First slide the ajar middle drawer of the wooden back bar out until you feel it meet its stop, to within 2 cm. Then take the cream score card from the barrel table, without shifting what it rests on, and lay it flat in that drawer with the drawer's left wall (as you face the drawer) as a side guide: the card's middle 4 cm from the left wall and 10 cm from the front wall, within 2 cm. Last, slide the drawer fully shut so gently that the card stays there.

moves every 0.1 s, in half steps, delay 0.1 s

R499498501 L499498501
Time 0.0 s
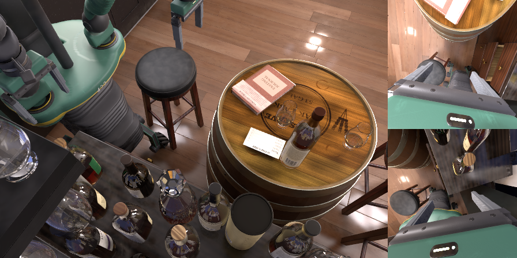C559 R396657365499600500446499416110e343617415 L492668441500600500446500416110e431632478

R500498503 B500500499
R506496506500498500500 B500499496
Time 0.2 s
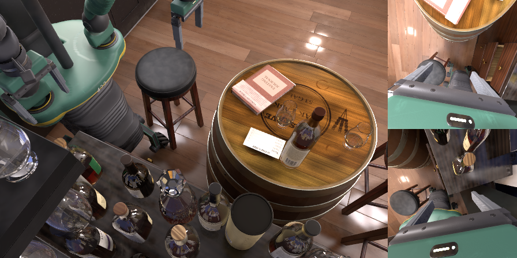C559 R396658365499600500446499416110e343617414 L492668441500600500446500416110e431632478

R513496510500496500500 B500499492
R517498511500494500500 B500499488
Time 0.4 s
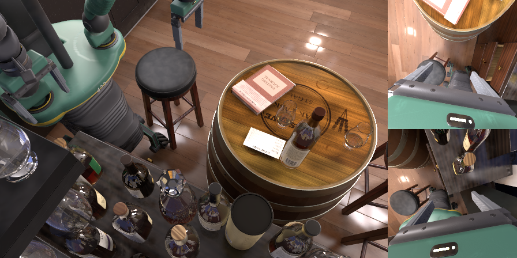C559 R396657365499600500447499416110e343617414 L491668439500600500446500416110e431632477

R522498515500494500500 B500498484
R527498518500492500500 B501497482
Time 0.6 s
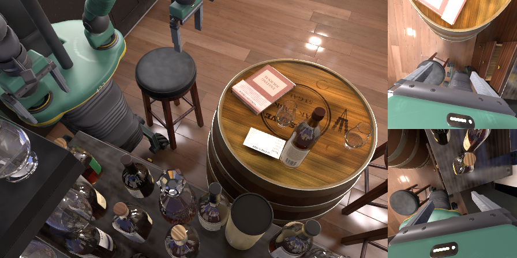C559 R396657365499600500447499415110e342617414 L491668436500600500444500417110e431632476

R529498519500492500500 B501497480
R532498519501492499500 B500497479
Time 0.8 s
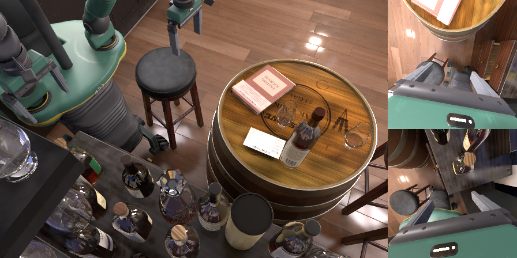C559 R396657365499600500447499415110e342617413 L489668432500600500442500419110e431632473

R530498520500492497500 B500497479
R529498522499492499500 B501498480
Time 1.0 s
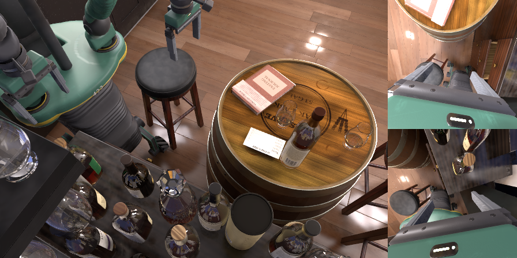C559 R396657364499600500446500416110e341618412 L488668427500600500439500421110e431632470

R527498518500492500500 L497496503 B501498481
R527498515500492500500 B500498484
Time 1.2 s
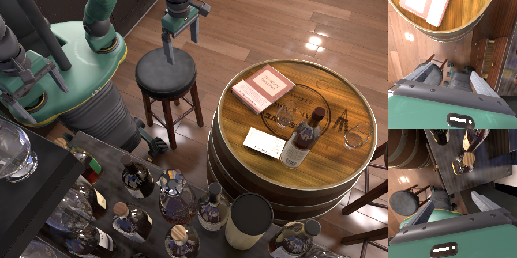C559 R396658365499600499446499416110e340618412 L486668422500600500437500423110e431632467

R520496514500494500500 B500498487
R512496511500496500500 B500499490
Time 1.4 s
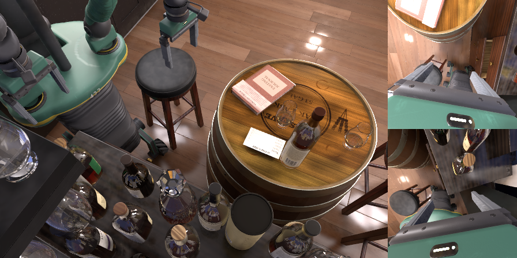C559 R396658364499600500447499415110e340618411 L485668419500600500435500424110e430632464

R506496508 B500499494
R503498506
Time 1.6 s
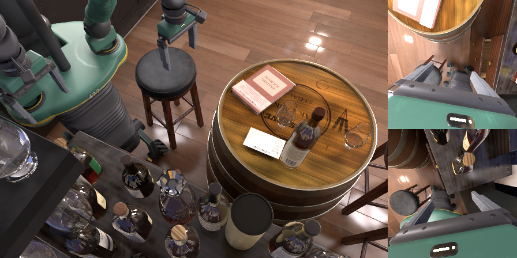C559 R396657364499600500446499416110e340618411 L484668417500600500434500425110e430632463

R502498510500498500500 B502500498
R500498514 B505500494
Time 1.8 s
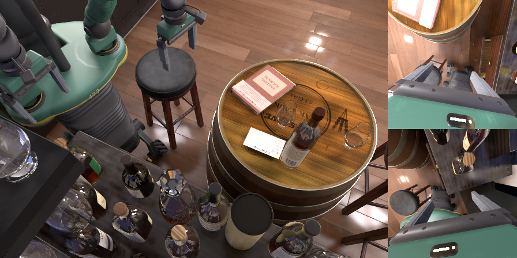C559 R396658365499600500446499416110e339618410 L484668416500600500434500425110e430632463

R502498518500496500500 B508499490
R505498521500494500500 B510499487
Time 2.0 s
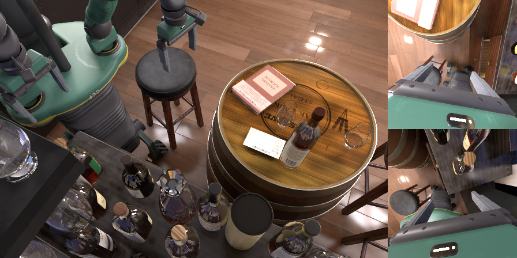C559 R396657365499600499446499416110e339618410 L484668414500600500433500426110e431632461

R505498527501492499500 B512499485
R504498531501492499500 B513499483
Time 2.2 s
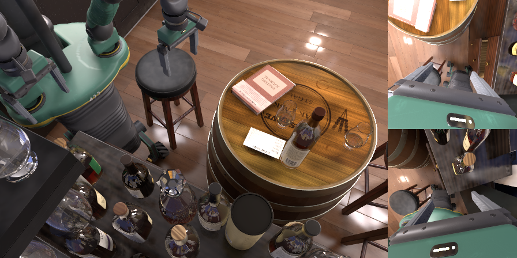C559 R396658365499600500447499415110e339618410 L485668409500600500431500427110e432632458

R505496535500492500500 B514499481
R504496537500492500500 B515499480
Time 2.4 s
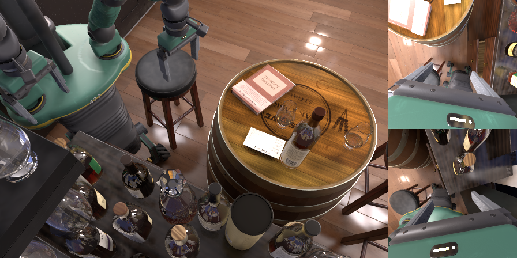C559 R396658365499600500447500415110e339618410 L485668404500600500429500429110e434632454

R504498537500492500500 B515499480
R504498534500492500500 B514499481
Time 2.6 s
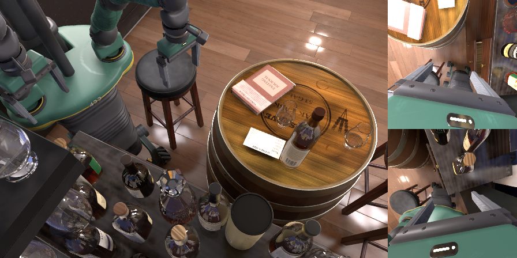C559 R396657365499600500447499415110e338617409 L486668397500600500427500432110e436632449

R505498532500494500500 B513499483
R505496530500494500500 B512499485
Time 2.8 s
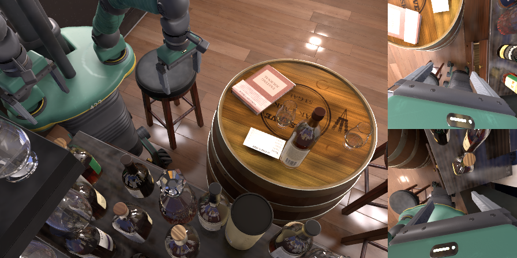C559 R396658365499600499447499415110e338617409 L486668391500600500425500434110e437632445

R502496524500494500500 B510499487
R500498517 B507499490
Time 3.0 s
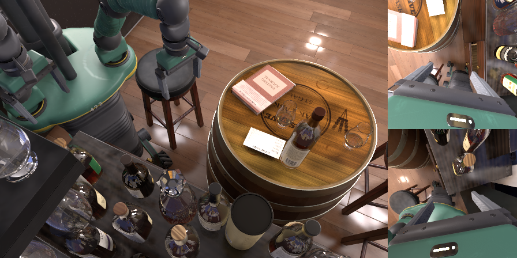C559 R396657364499600499446499416110e338617408 L486668386500600500424500435110e439632441

R499498513501498499500 B504500494
hold
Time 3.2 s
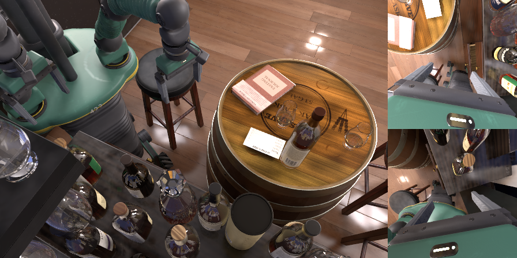C559 R396658364499600500446499416110e337617408 L486668383500600500423500436110e439632438

hold
hold
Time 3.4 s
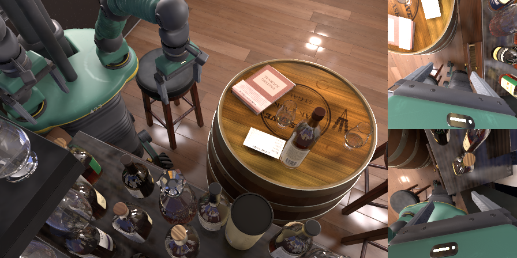C559 R396658365500600500446500416110e337617408 L486668383500600500423500436110e440632437

hold
hold
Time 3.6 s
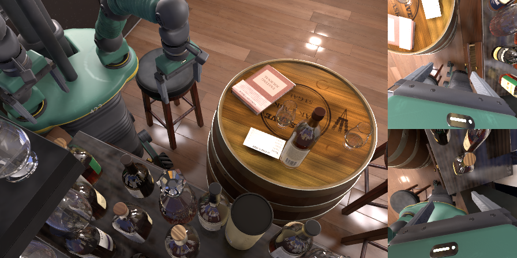C559 R396657365499600500446500416110e337617408 L486668384500600500423500436110e440632437

hold
hold
L494510500500498500500
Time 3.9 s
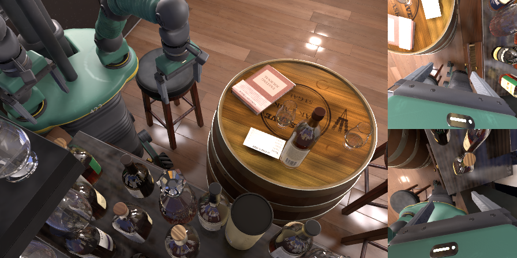C559 R396657365499600500446500416110e337617408 L486668383500600500423500436110e440632437

L489526497499496501500
L480548495496494502500
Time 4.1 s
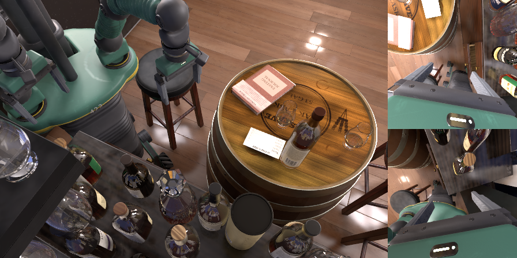C559 R396657365499600500446500416110e337617408 L486670383500600500423500436110e439632438

L474566492496490502500
L467586491494488503500
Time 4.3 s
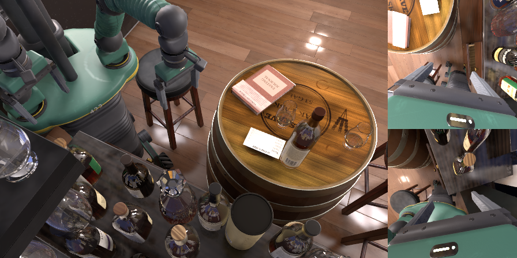C559 R396657365499600500446500416110e337617408 L483676382499600499425498434110e437629440

L464600488494486503500
L463606487494484503500
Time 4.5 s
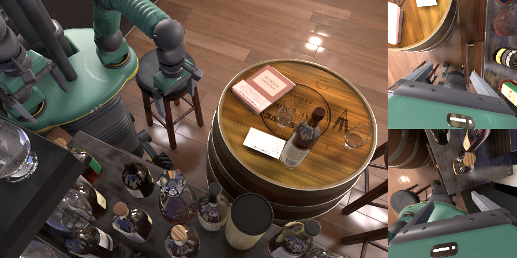C559 R396657365499600500446500416110e337617408 L480686381498600497428496430110e433627443

L463606487494484503500
L463608487494484506500
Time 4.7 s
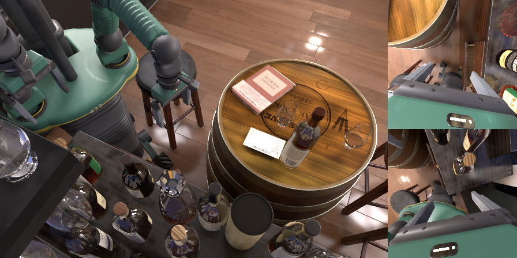C559 R396657365499600500446500416110e337617408 L476698380497600495433494426110e431626445

L461606485493486504500
L463606484494486503500
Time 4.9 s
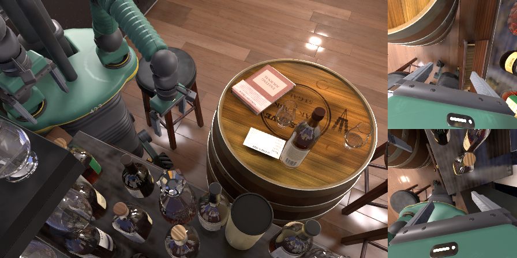C559 R396657365499600500446500416110e337617408 L473709378495600493437492423110e430625445

L463606484494486503500
L464608483494488503500
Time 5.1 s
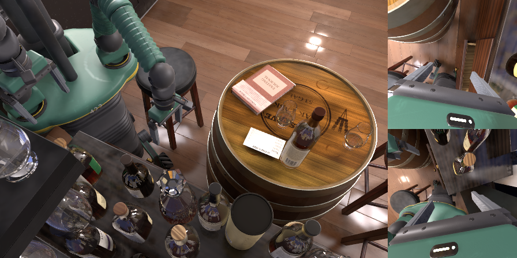C559 R396657365499600500446500416110e337617408 L469721376494599491441490420110e430626443

L466606481494488503500
L467606480494488503500
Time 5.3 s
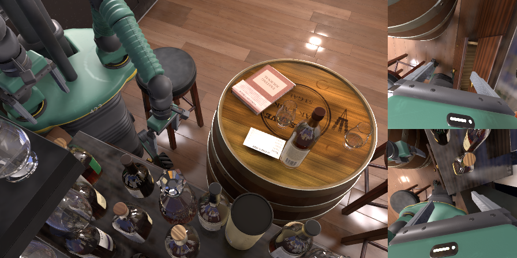C559 R396657365499600500446500416110e337617408 L465732374494599490445488417110e432627440

L468604481494488503500
L471596484494490503500
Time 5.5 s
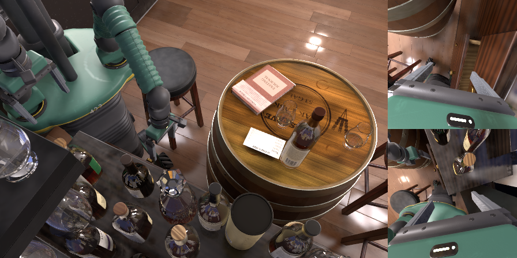C559 R396657365499600500446500416110e337617408 L462744372493599488449486415110e433630436

L474580487496492502500
L480556489497494500500
